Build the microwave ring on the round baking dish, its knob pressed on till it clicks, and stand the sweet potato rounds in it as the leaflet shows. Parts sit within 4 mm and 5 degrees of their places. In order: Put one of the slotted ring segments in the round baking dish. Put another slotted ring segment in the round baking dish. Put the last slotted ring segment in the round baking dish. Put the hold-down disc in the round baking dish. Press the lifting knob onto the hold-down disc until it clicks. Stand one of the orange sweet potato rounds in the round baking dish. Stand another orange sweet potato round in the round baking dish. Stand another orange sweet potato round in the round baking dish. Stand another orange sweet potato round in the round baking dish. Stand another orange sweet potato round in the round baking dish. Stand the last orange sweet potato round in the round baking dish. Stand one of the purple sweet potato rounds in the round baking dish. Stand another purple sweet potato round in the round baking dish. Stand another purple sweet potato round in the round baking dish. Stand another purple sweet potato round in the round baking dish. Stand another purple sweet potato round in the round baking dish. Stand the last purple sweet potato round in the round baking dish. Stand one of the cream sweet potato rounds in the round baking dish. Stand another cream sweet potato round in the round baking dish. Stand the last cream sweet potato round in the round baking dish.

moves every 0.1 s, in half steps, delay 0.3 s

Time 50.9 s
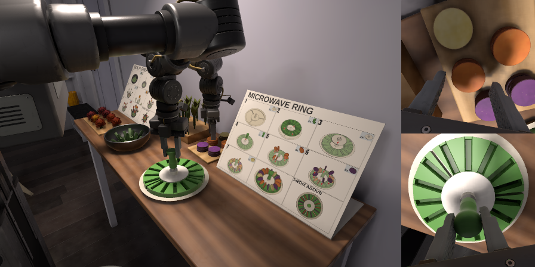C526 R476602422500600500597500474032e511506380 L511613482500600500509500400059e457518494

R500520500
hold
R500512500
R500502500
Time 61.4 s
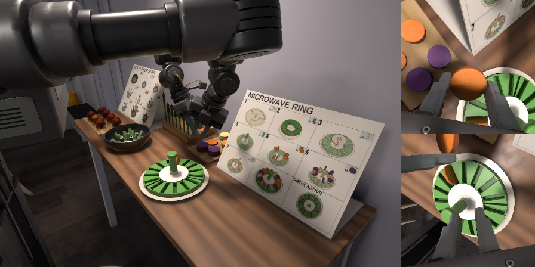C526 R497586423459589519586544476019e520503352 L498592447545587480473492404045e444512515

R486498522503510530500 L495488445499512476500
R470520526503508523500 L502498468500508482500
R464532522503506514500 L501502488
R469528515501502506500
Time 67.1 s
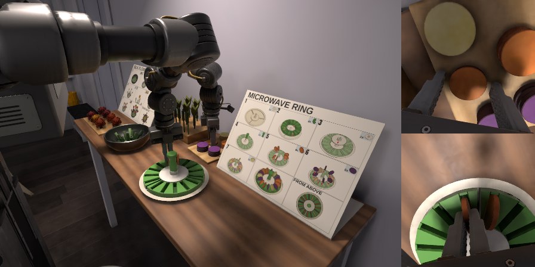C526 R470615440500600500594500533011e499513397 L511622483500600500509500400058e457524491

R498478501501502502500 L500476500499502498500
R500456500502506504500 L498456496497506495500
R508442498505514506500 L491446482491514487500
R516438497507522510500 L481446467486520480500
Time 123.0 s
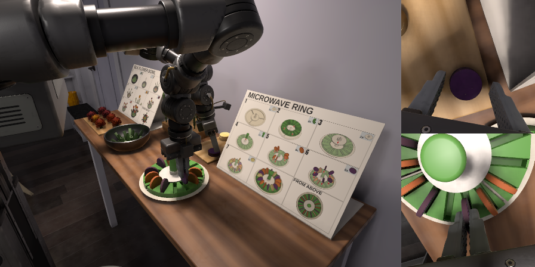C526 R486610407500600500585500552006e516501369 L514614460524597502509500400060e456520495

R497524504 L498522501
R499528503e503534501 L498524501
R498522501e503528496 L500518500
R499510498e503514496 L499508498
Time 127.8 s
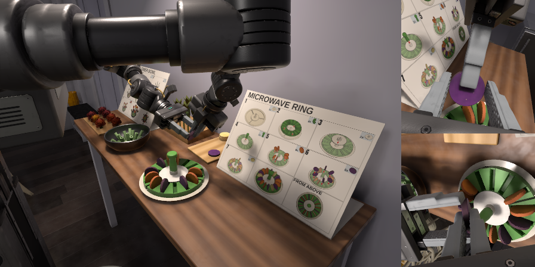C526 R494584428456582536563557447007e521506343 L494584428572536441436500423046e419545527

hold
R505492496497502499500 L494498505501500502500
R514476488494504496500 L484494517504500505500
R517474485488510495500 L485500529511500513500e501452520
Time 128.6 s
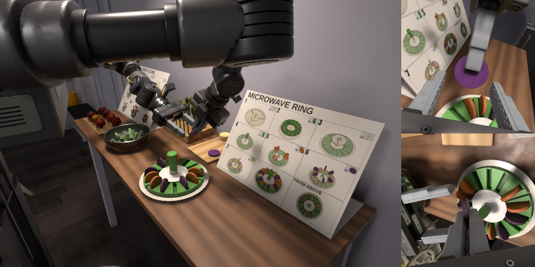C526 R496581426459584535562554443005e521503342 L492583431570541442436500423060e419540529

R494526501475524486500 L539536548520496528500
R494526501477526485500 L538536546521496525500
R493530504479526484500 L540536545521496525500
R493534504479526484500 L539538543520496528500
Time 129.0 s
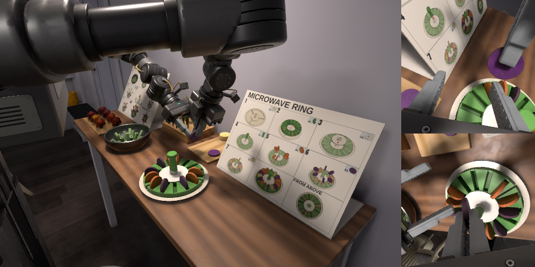C526 R497584426471592524554537425005e520500350 L498590441561561450438498422060e426526529

R495538503480526483500 L539542543520496528500
R495550503480526483500 L536548540521496525500
R494566501482524482500 L531554536521496525500
R496572502486520485500 L522554527518498522500
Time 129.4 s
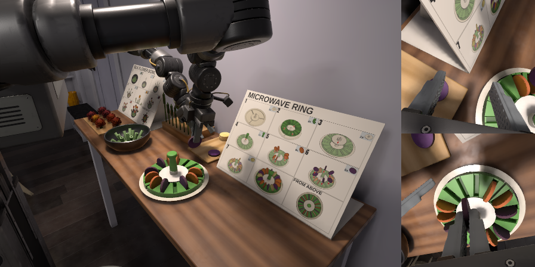C526 R495591426485598513542518411005e518500362 L507598451549578461440498420060e436519522

R500568500493512490500e485542537 L510552515515498517500
R500548500497506495500e490526521 L500540504510498511500
R499522498
hold
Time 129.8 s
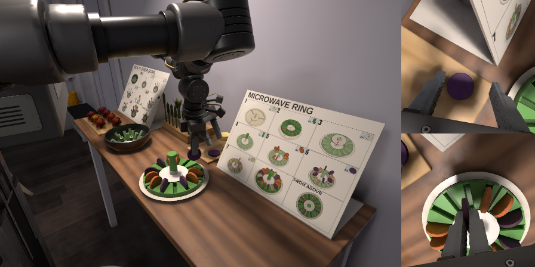C526 R494603427498600501526502404005e514507374 L514608458535590474442499418060e447518511

hold
hold
hold
R504510503 L501514502
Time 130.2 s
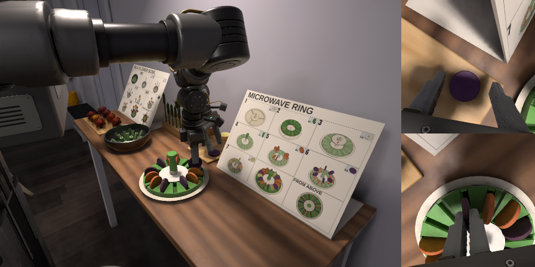C526 R494610427500600500524500403005e512511377 L514614459530593478443500418060e449519507

R506522504 L499528503
R505528502 L498534501
R503526501 L500530500
R500516500 L500520500
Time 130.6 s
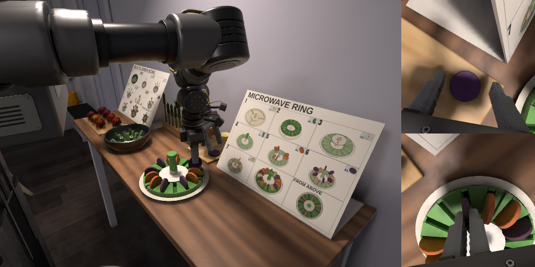C526 R495611427500600500524500403005e512511377 L514614459531593479443500418060e449520507

L500506500
hold
R499500498500500500514 L499500498500500500484
L500500500
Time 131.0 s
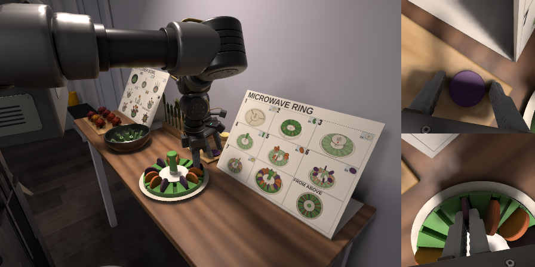C526 R495616427500600500524500403005e512515378 L514621459531593478443500418060e449524506

R500500500
hold
R498496501 L500496500
R498480501501498502500 L500478500499502498500
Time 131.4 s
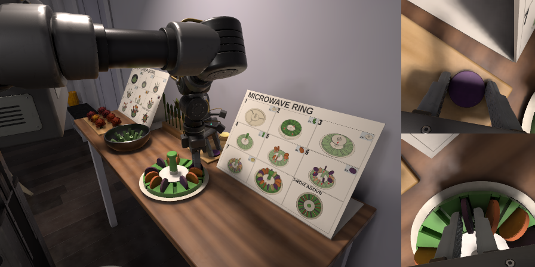C526 R495616427500600500524500403020e512515377 L514621459531593478443500418046e449524505

R501460502504498503500 L499458498496502495500
R504440505510494506500 L493440495489506492500e478464537
R506432508516490510500 L486434489482512486500e467470550
R511434513520488514500 L480438486478516482500
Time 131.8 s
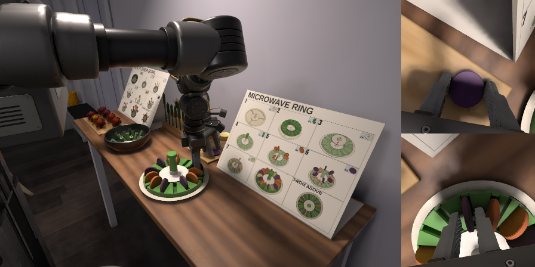C526 R495614427499600500524501403019e512514377 L514619459531593478442500418045e449523506

R512440516524486517500 L476446483474516479500
R512448516527486518500 L476452483474514479500
R515452517528486515500 L477454485476514478500
R515454517528486515500 L474454484475514477500
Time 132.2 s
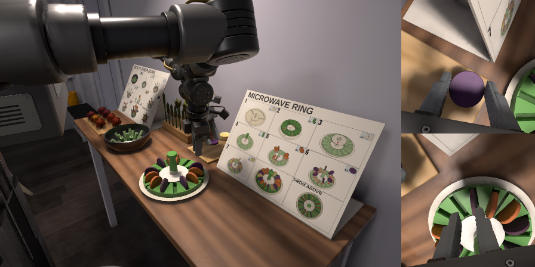C526 R496602429494599509529510405019e516506368 L512608457536588468438497422045e442518516

R514456515529486515500 L474456484475514477500
R512458516529488515500 L472458485477514476500
R512460519529488513500 L477458485476512474500
R511464522530488512500 L476458483476512474500
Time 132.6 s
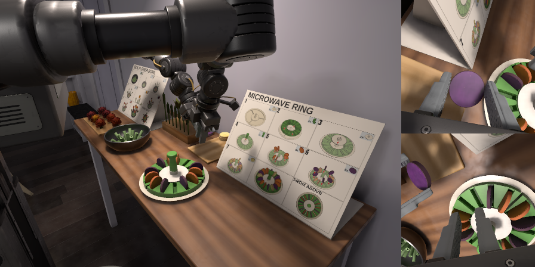C526 R500590433479594529537534414019e520504355 L506596454545572447428494431045e430520527

R508470525530488512500 L480462483477510476500
R499488534528490511500 L490474480481508480500
R488506544527492509500 L500490478488506484500
R480522541519494506500 L505498487493502490500
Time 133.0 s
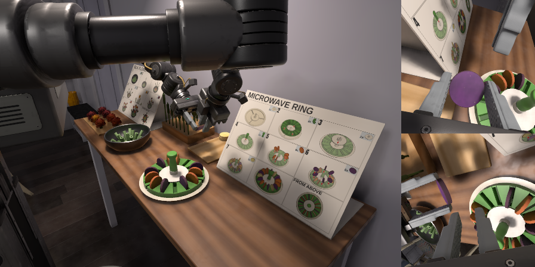C526 R502582437468583546540555427019e521507345 L500587450551553432421497439045e419525534

R480528532 L502498495
R486520518503500501500
R494508505e499500503
Le504494500
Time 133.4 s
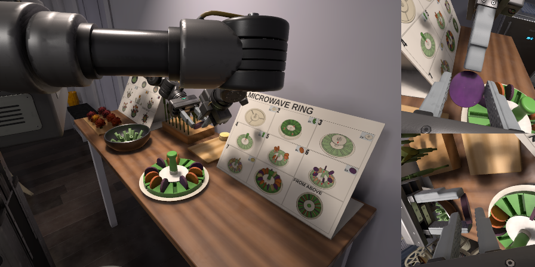C526 R501582445460572557541570441019e521515344 L499584447553540425418500442045e416531534

hold
hold
R500500500500500500487
hold
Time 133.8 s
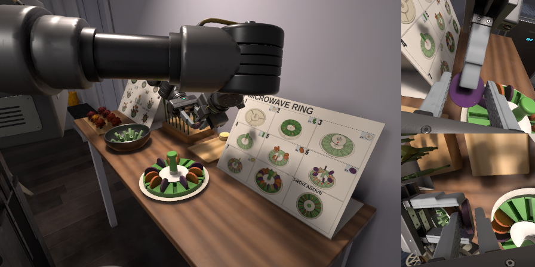C526 R499585447459571558540571442019e521516346 L499583447553539425418500442045e416531534

hold
hold
hold
hold
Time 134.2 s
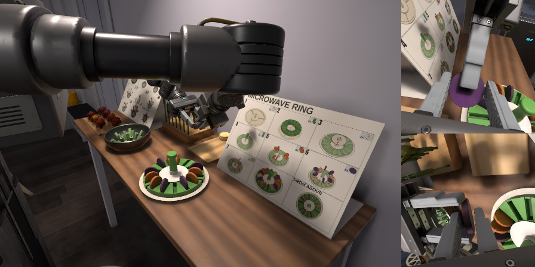C526 R499585447459571558540571442011e521516346 L499583447553539425418500442045e417530534

R500500500500500500497 L500500500500500500514
hold
hold
R500500500500500500507
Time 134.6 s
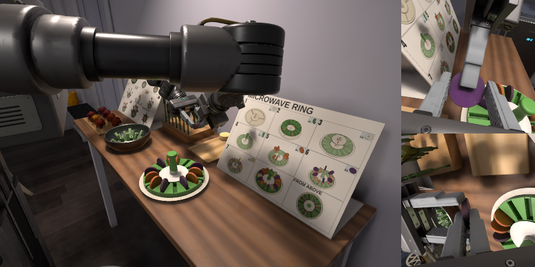C526 R499585447459571558540571442006e521516346 L499583447553539425418500442046e417530534

R501498497 L499500503
R507486488498498496500 L493496517503498505500
R511476477495494489500 L489494537508496512500
R503484474488490481500 L503502552514492520500
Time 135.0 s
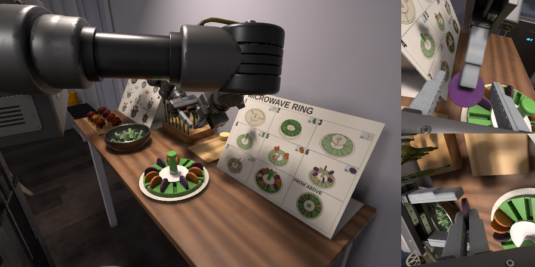C526 R499585447459571558540571442005e521516346 L499583447553539425418500442060e417530534

R488502479483486475500 L524518562517488525500
R480516486480484472500 L539526566518484527500
R476522492480484472500 L546532566520484528500
R475524494478484473500 L550534565520484528500
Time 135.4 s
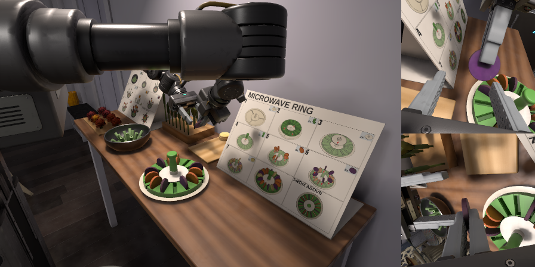C526 R500582443464578552550563441005e521510346 L499584455552550430421496439060e415525536

R472524494478482473500 L551534564521482525500
R470526493476482474500 L551534564520480523500
R471528494476482474500 L551536564522480523500
R471534496477482476500 L548538561522480523500
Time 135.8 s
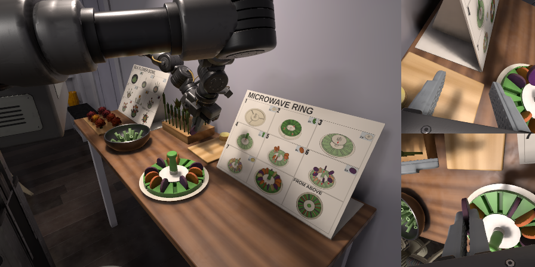C526 R495586441475590535568542440005e519503357 L510591469547568444430490429060e423518533

R472540494476480478500 L547540559522480523500
R474554493476480478500 L545546556523478520500
R479566494477482480500 L537552549525478519500
R487570497484488486500 L522556531520482514500
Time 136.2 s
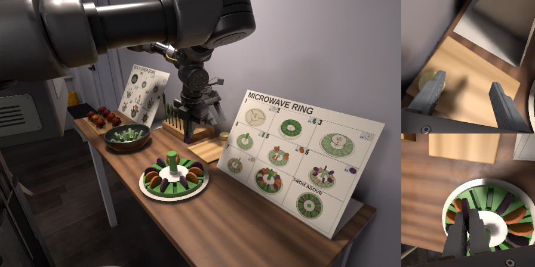C526 R489593440489598516581518445005e514499373 L520598482542583463443492418060e434515524

R496560497492494493500 L509552513514486511500
R499536498 L500534504509492505500
R499512498 L500512500
hold
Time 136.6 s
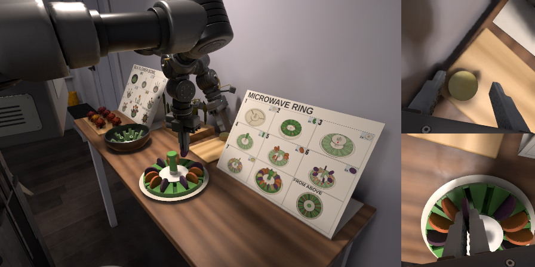C526 R485607439499600501588501453005e505504389 L527609491535592481456498410060e446517512

hold
R500512500 L499508498
R499524498 L499518498501500502500
R499528498e496518506 L499522498
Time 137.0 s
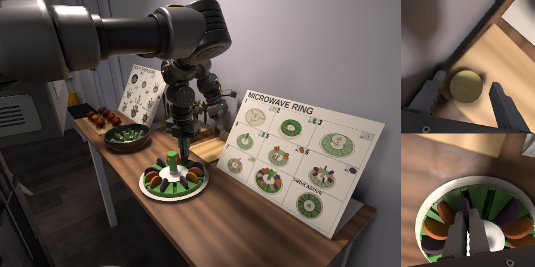C526 R485610439500600501588500453005e504507391 L527612491534593484458500409060e448519509

R500524500e495514509 L499518498500500500500
R500514500500500500500 L498512501
hold
R500500500
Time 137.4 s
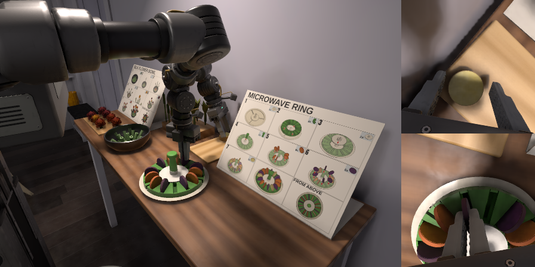C526 R485614439500600500588500453005e504510391 L527615491534593484458500409060e448521508

R500500500500500500514 L500498500500500500484
hold
L500500500
hold
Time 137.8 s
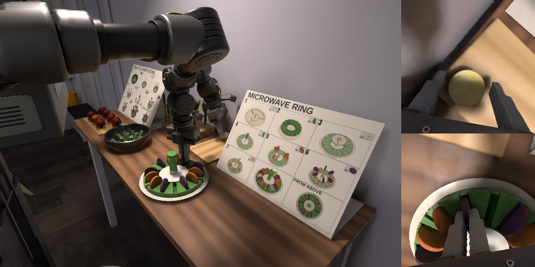C526 R485616439500600500588500453005e504511392 L527617491534593484458500409060e448523508

R500496500 L499496498
R500480500 L501478497499500498500
R500462500502502504500 L500458496496502495500
R506442499506504508500 L489444483493504490500e473458540
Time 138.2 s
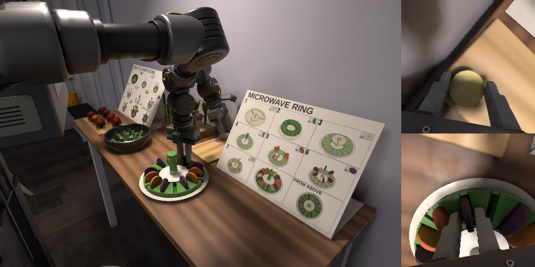C526 R485616439500600500588500453019e503511392 L527616491534593484458500409046e448522508

R513432500511504513500 L477436467488508486500e460462555
R523426502513506518500 L467436451486510480500e447476564
R528428502516508523500 L463440443482510478500e440490563
R533430504520508526500 L457440436480512474500e433494559
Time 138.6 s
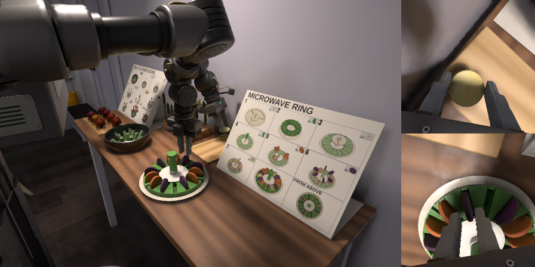C526 R486606439496600503587505452019e506506389 L525607489538590480456499410045e445517512

R535434503520508526500 L453442432480512472500
R533438504518508527500 L452444430480512472500
R533442504518508527500 L449446429481512471500
R533440504518506527500 L452444430481510469500
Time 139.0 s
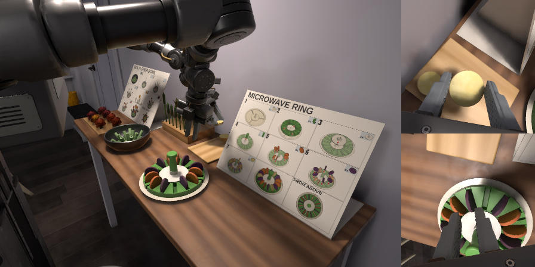C526 R492591439480597517582525449019e513498374 L517594476551579466449496414045e433513526

R533442504519506529500 L452446430481510469500
R528448506517508530500 L454448429481510469500
R523456511516508528500 L459452431482508469500
R510474520515506526500 L476468443485506474500e485540501
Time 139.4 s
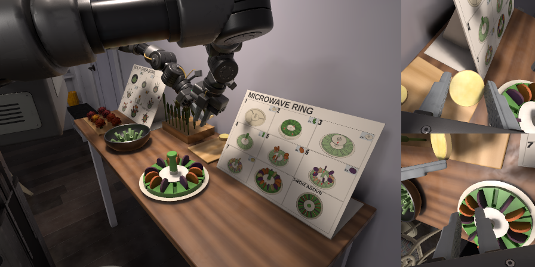C526 R499578440463588530572547450019e518497360 L506583462563561452441497419045e421517534

R494494528514504524500 L493484459488506481500
R480516528508504516500 L502494477
R477526525504502509500
R482520513 L499500498499500498500
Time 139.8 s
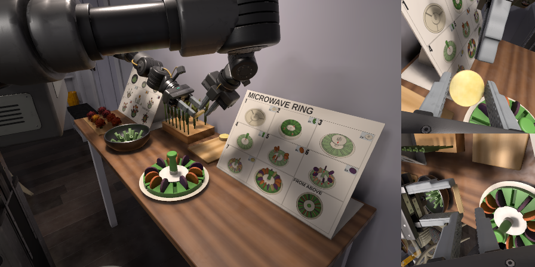C526 R503571443449575542559566453019e520501353 L499574449570542443437500422045e414525537

hold
hold
R500500500
R500500500500500500487
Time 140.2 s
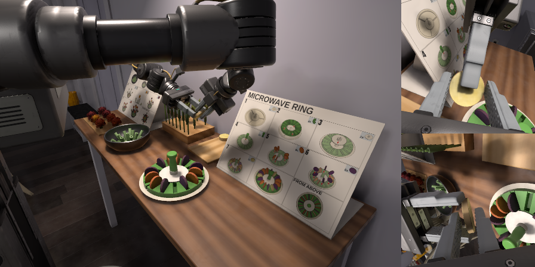C526 R499574447445570545554571455019e520508355 L499574447571539441436500423045e414527536

hold
R500500500
hold
L500500500500500500514
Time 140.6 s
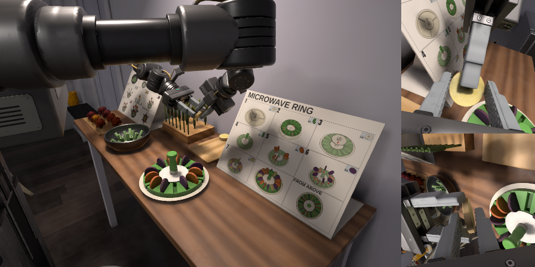C526 R499574447445570545554571455015e520508355 L500574447571539441436500423045e414528536

hold
R500498500500500500497
hold
R501498497 L497498499
R510488488500498496506 L490494507502500504500
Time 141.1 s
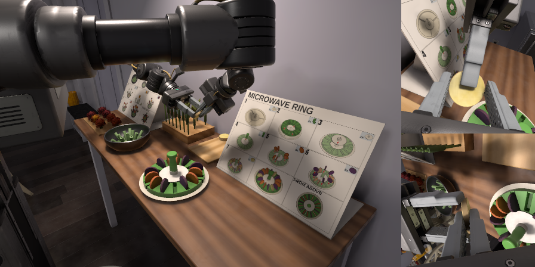C526 R499575447445571545554571455007e520508355 L499573447571539441436500423051e414528536

R515480477499494489500 L485494519504498507500
R507488461499488480500 L492504533507496514500
R491506451498482474500 L506516544511496517500
R482518449497480470500 L522526549512496521500
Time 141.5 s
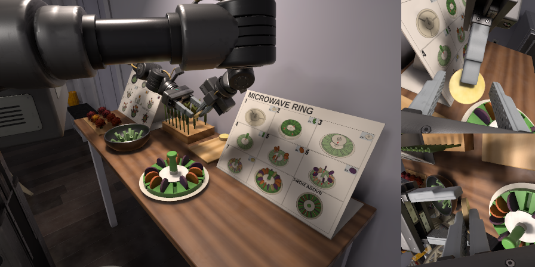C526 R500574446446571545555570455005e520507354 L499573448570540441436500423059e413527537

R477524449495478471500e500468487 L532536551511494523500
R473530451495478471500e497470495 L537538553513494522500
R471530450493478472500 L537540553512494521500
R471530450494476474500 L539540552512492521500
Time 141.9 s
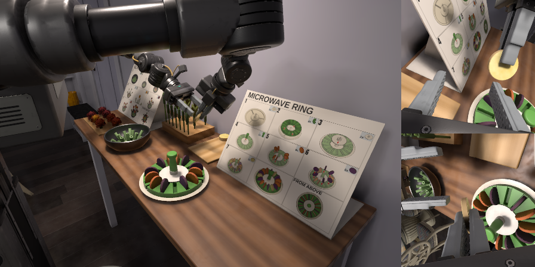C526 R499574437455580538571559461006e520500349 L500576456567552446438498421059e413520538

R469530451494476474500 L541542551512492521500
R469532451492476475500 L543542552514492520500
R472532452490476476500 L543544552515492522500
R470536452489474477500 L542544553515492522500
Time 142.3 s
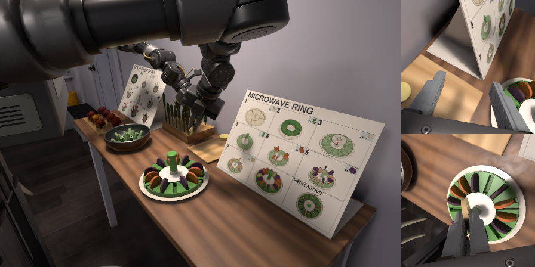C526 R493580426467590528587541473006e520495348 L508585467560566454443495418059e420516535

R470538452489474477500 L541546551515492522500e554490456
R470540452489474477500 L541550551515490522500e561496448
R471544454487474478500 L539550548516490519500
R474560457486474480500 L532556542516490519500
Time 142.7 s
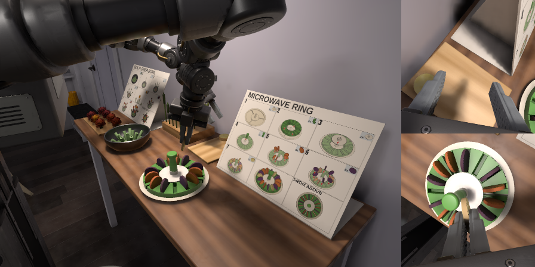C526 R487587416480596517597523487006e519493352 L517594478551579465448495415059e430514528

R478570464487478482500 L524558535516492519500
R488568479491484487500 L512552519512494514500
R496556491496490491500e490542534 L503540505509496509500
R499532498e495522516 L498522501
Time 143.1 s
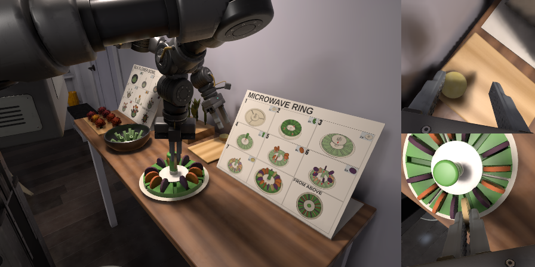C526 R480598406494600505600506506006e517496363 L526605488540589477455497411059e443515516

L497506499503498501500
L498498501
hold
R500502500 L500502500
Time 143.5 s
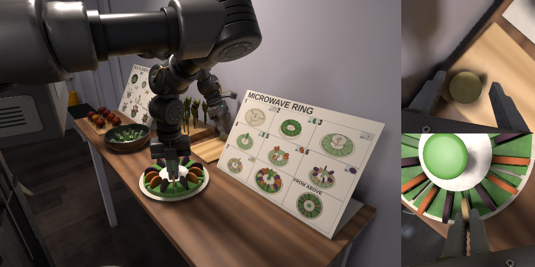C526 R479610404500600500599500514006e515504370 L527614491534593484457500409059e448520508

R502512504 L498510501
R500522509 L496518502
R499526507 L497522499
R499526503 L500520500
